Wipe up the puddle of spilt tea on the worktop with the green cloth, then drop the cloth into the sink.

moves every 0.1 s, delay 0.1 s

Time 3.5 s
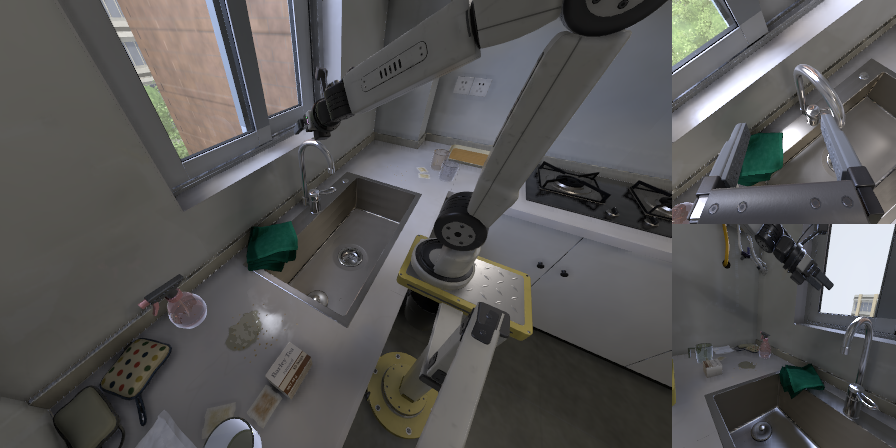C543 R481559408458553574589509544068

hold
R498505499499498499500
R494514497497496497500
R490525495494492495500
R486533493492489494500
R485538492492487493500
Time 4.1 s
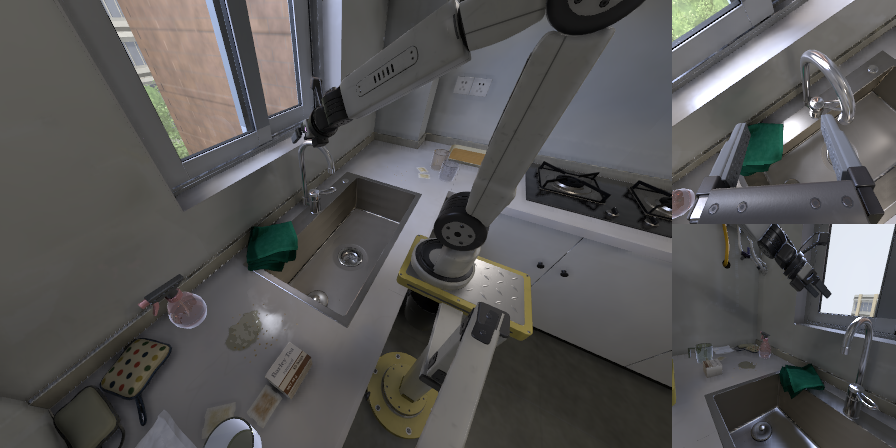C543 R478566406455560567586508550068

R484540491493485493500
R484541491494484494500
R483541491495483494500
R483541491496483494500
R483541491497483495500
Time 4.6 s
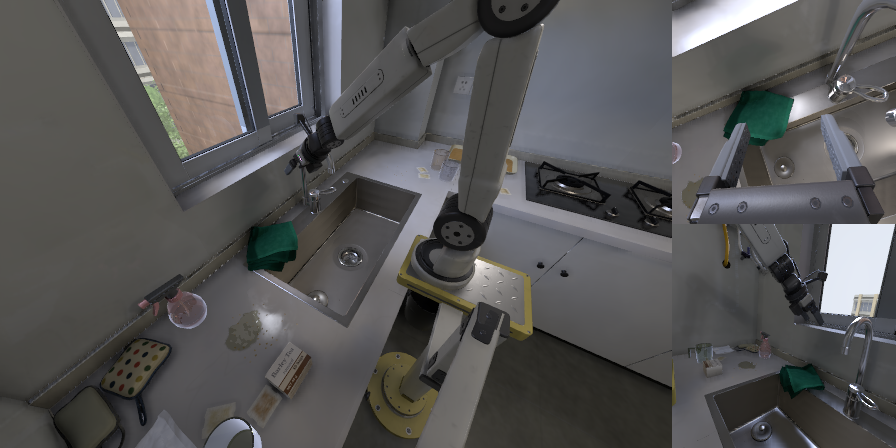C543 R470585402448571548572505569068

R485538491498484496500
R487534493500486498500
R488530494501488499500
R486534493501487499500
R483542491501485500500
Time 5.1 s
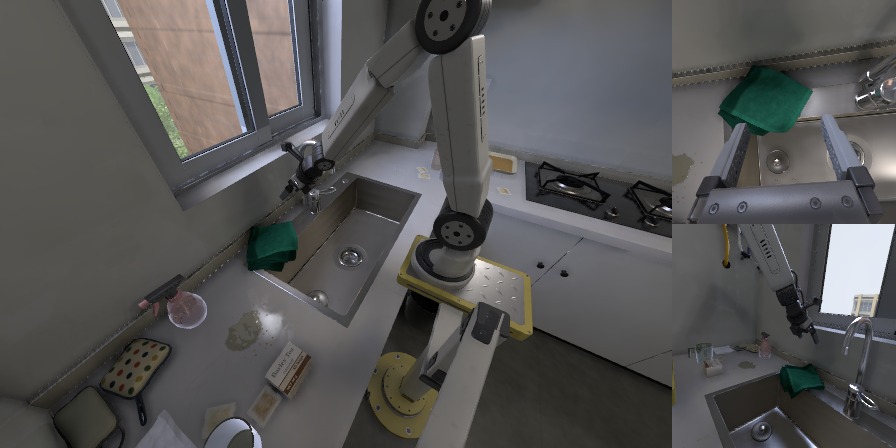C543 R462605398442576530549503587068

R482546490502485501500
R481548489503486502500
R481546489503488503500
R483543490502491504500
R486535493502494504500
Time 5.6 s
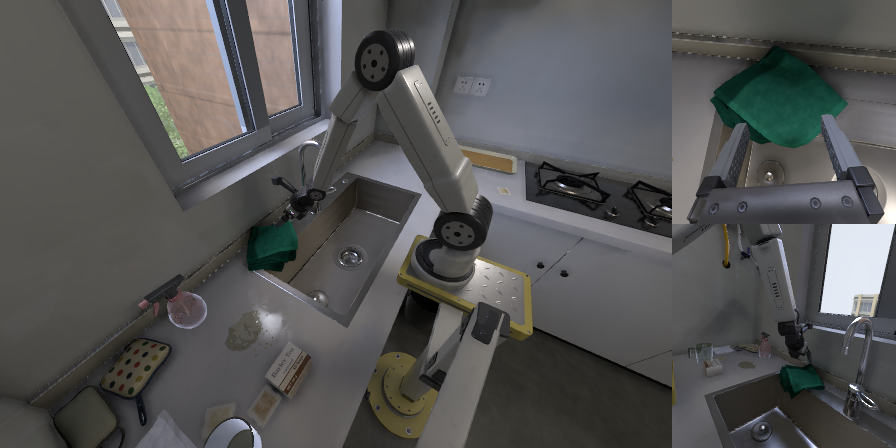C543 R452629393434573518527501596068

R490526495501497503500
R494515497501498502500
R497506498
R499501499500500500500
hold
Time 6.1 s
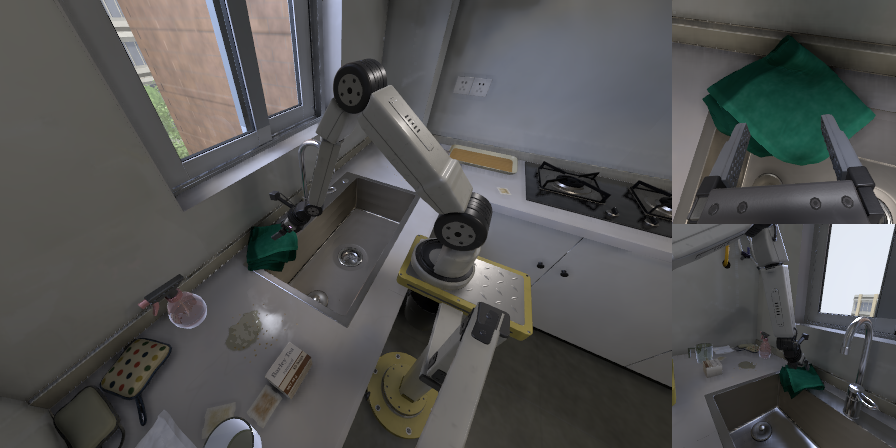C543 R449639391430570516522500598068

hold
R496507502500499500500
R491515504
R486523506500498501500
R484527506500497501500
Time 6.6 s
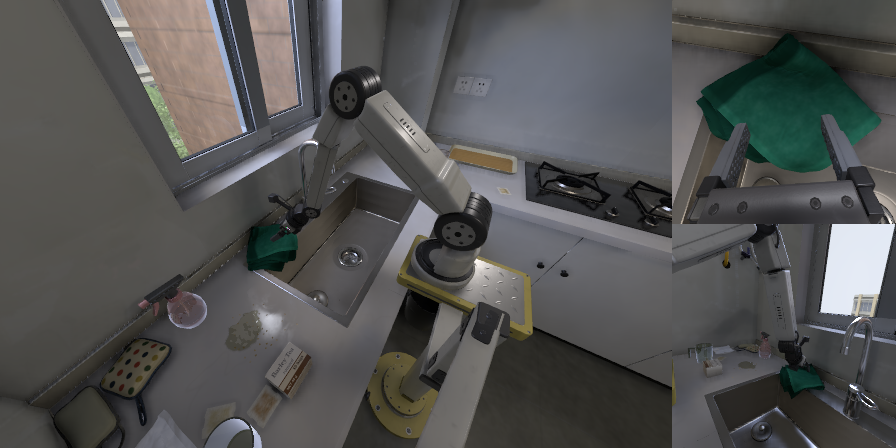C543 R447642391430570516522500598068

R486527506
R490525505500499500500
R494521503500499500500
R496516502500499499500
R498510501
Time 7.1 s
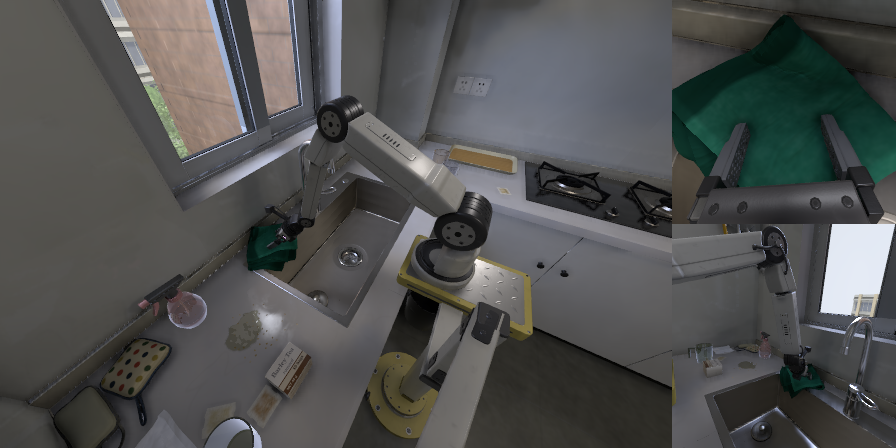C543 R440655394429569513518500598068

hold
hold
hold
R501508499500500498490
R501509499500500498490
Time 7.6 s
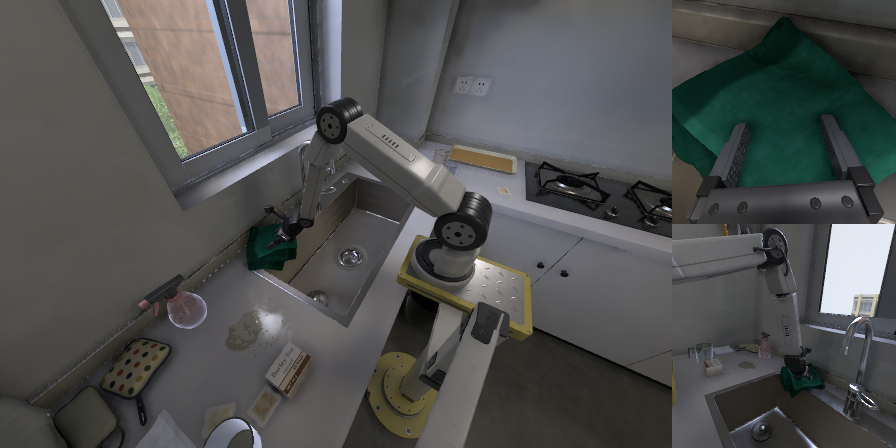C543 R440655394429569513518500598068

R501509499499500498490
R502509499499500498490
R502509499500501498490
R503509498500500498490
R503509498499500498490
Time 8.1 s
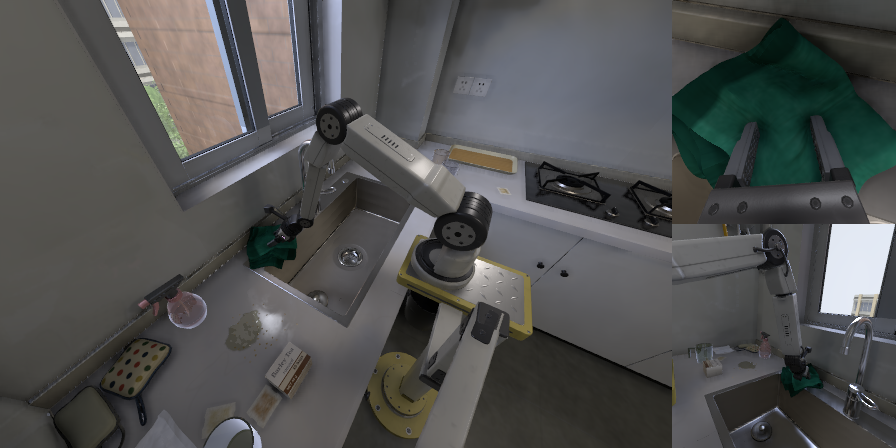C543 R439655395428569513518500598041

R503509499499500498490
R503509499499500498490
R503509498499500497490
R503509498499501497490
R503507498500501498490
